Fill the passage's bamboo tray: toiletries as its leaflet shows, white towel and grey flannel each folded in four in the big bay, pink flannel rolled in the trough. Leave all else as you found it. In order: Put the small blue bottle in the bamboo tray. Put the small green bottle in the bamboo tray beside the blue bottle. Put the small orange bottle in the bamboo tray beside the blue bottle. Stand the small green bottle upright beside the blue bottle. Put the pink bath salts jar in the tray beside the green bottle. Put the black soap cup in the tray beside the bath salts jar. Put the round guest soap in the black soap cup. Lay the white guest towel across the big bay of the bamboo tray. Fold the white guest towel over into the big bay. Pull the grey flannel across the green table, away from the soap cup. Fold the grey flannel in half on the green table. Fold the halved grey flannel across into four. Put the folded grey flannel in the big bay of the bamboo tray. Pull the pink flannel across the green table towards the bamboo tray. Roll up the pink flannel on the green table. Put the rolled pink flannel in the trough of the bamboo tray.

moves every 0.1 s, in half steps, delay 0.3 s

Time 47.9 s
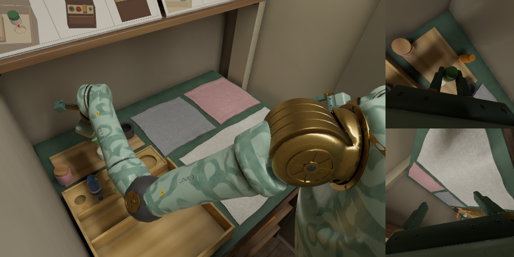C544 R596635400441570540505553416110e666637331 L425649392468589532522474594029e483617318

L542500451462488550500
L543502447469480549500e532526475
L551502437479468545500e551542481
L553512434490462532500
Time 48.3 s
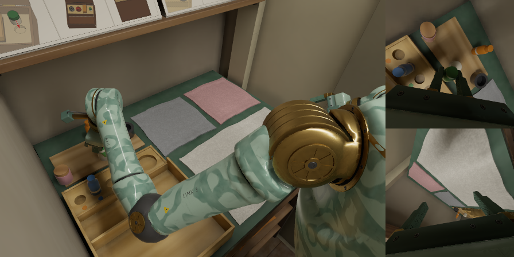C544 R596635400441570541505553416110e666637331 L435649380463591518513486598029e486621309

L546530444501464513500
L532534464508474500500
L516520482
L506506494501496499500
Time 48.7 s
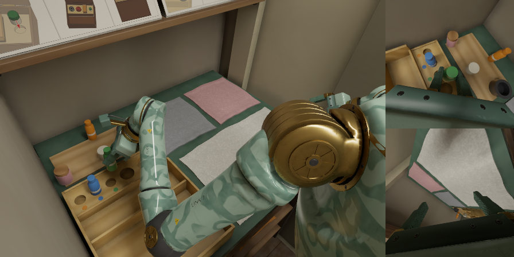C544 R596635400441570541505553416110e666637331 L445650367436576494494503600029e495628304

hold
hold
L486500494495500518500
L475502491492500535500
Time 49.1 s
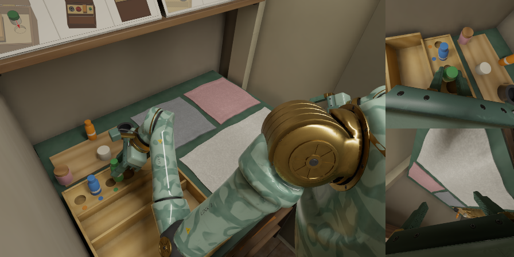C544 R596635400441570541505553416110e666637331 L449654363437577489482499598029e501632302

L476508493492500535500
L485512495495500524500
L494510497498500513500
hold
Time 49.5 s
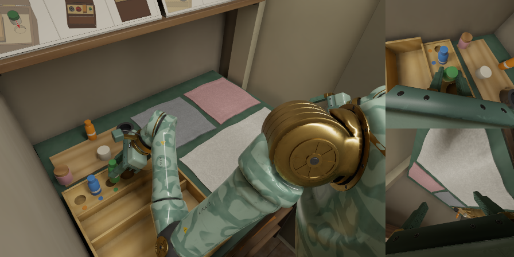C544 R596635400441570541505553416110e666637331 L446654362428568486482500598029e499630299

hold
L500498500
hold
hold
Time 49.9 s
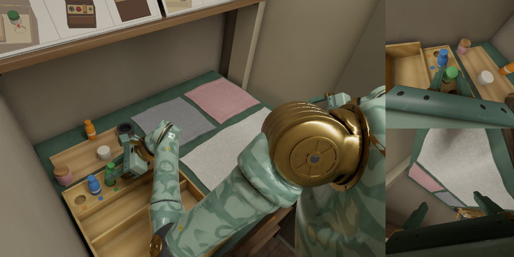C544 R596635400441570541505553416110e666637331 L444656361421559485482500598029e497628298

hold
L500498500
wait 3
L501504499
L501508499
L504508499
L506504500
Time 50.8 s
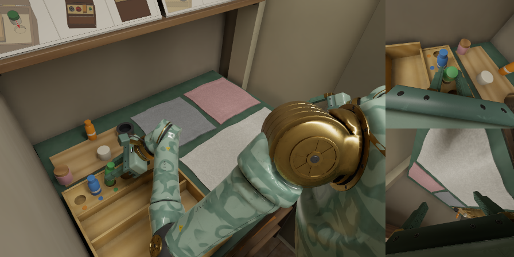C544 R596635400441570541505553416110e666637331 L444656361421559485482500598029e497628298

L504502499501500496500
L500502500503500489500
L496504499503500483500
L494504497502500482500
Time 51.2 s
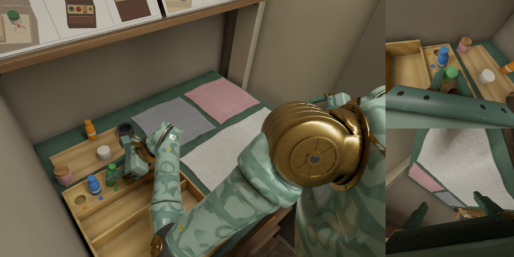C544 R596635400441570541505553416110e666637331 L445658361421559485482500598029e497629298

L494504497502500482500
L494504497503500483500
L493506496503500483500
L494508497503500486500
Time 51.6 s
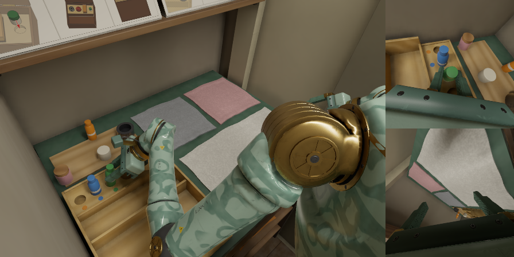C544 R596635400441570541505553416110e666637331 L444659361428569487482500598029e497628298

L496506499
L499504499
L500504500
L500506500
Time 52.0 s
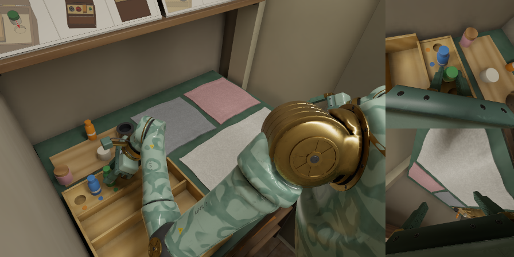C544 R596635400441570541505553416110e666637331 L442661361436576488482500598029e496628298

L500504500
hold
hold
L500502500499500499516
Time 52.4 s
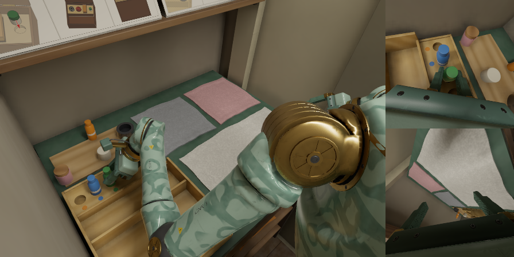C544 R596635400441570541505553416110e666637331 L442662361436576488482500598029e496628298

hold
hold
hold
L508480500
L525452503
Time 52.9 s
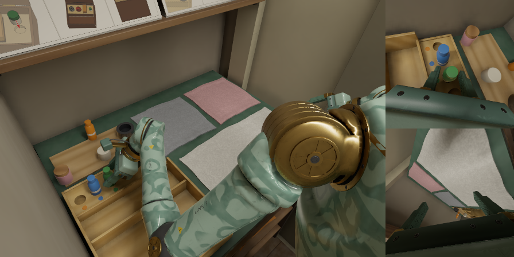C544 R596635400441570541505553416110e666637331 L442662361437576488482501598045e496628298

L522440523501506499500
L499450551500514494500
L470468576499522493500
L450486590499526490500
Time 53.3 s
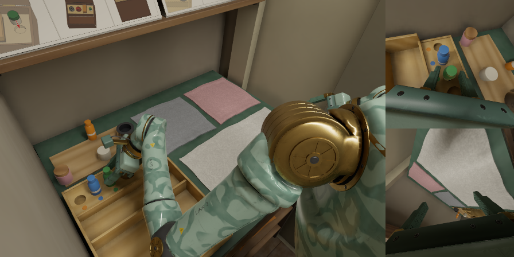C544 R596635400441570541505553416110e666637331 L445657361437576488482500598045e498629299

L443496597499530490500
L440498599500532489500
L442498598502532490500
L442496595502530490500
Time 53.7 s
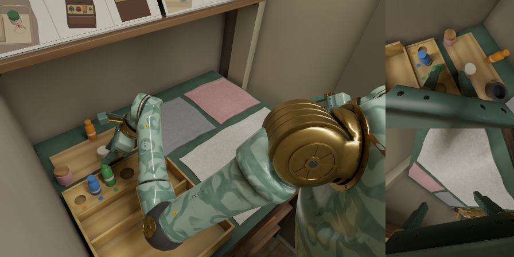C544 R596635400441570541505553416110e666637331 L440650375440580496496502600045e491625310

L440496597502530490500
L440496597502532490500
L453496576502526493500
L477496536
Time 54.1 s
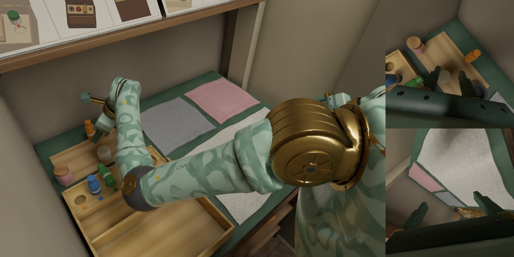C544 R596635400441570541505553416110e666637331 L428650396447584508518502598045e480612324

L494498508503504500500
hold
hold
L501500501
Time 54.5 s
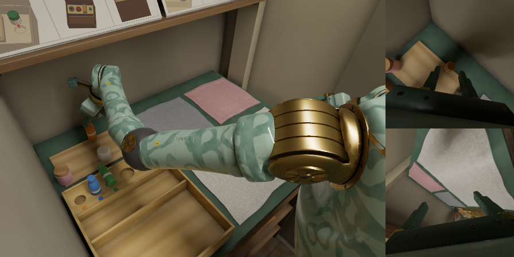C544 R596635401441570541505553416110e666637331 L418650411454587516533501594045e479603339

hold
hold
L501500501
hold
